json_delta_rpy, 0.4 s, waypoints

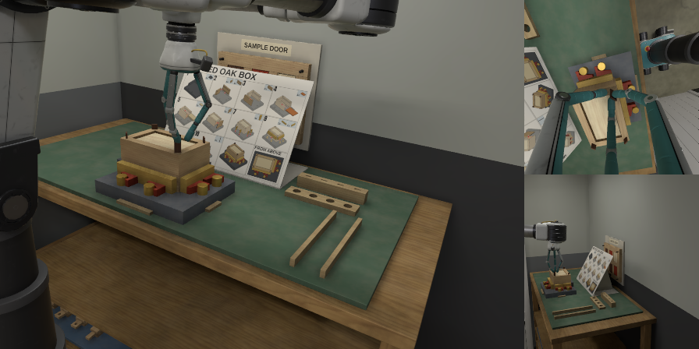R 419 8 174, 0 2 -100, -72 70 2, 9, tips 0 -17 200, 7 4 200, -7 3 200. Base. Camera -257 -543 456, 82 41 -39, 48 -88 8

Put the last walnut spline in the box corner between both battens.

{"arm": {"position": {"x": 1.5, "y": -0.1, "z": -24.7}, "rotation": {"roll": 0.1, "pitch": -0.1, "yaw": 0.1}, "grip": 0.00, "thumb": {"thumb_x": 0.0, "thumb_y": -0.1, "thumb_z": 0.0}, "index": {"index_x": -8.4, "index_y": -0.3, "index_z": -3.3}, "middle": {"middle_x": 7.3, "middle_y": -0.3, "middle_z": -2.2}}, "base": {"forward": 0.1, "left": -0.2, "turn_left": 0.0}}
